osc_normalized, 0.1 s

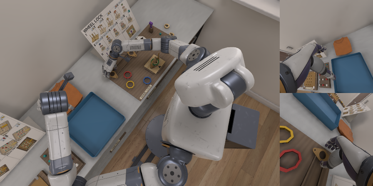R 578 -215 885, 8 -1 -100, 29 96 1, 60, tips 15 11 124, 21 85 126, 4 86 125, -13 85 122, -28 87 109. L 586 145 1243, 0 0 -100, -100 0 0, 96, tips 15 12 123, 21 -106 124, 4 -106 125, -13 -107 122, -28 -104 102. Base. Camera 176 182 1880, 15 -30 -94, -94 -35 -3

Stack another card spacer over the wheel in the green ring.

[0.002, -0.001, -0.030, 0.000, 0.000, 0.000, -0.22, 0.000, -0.021, 0.000, 0.000, 0.000, 0.000, 0.000, 0.000, 0.000, 0.000, 0.000, 0.000, 0.000, 0.000, 0.000, 0.000, 0.000, 0.000, 0.000, 0.000, 0.000, -1.00, 0.000, 0.000, 0.000, 0.000, 0.000, 0.000, 0.000, 0.000, 0.000, 0.000, 0.000, 0.000, 0.000, 0.000, 0.000, 0.000, 0.000, 0.000]
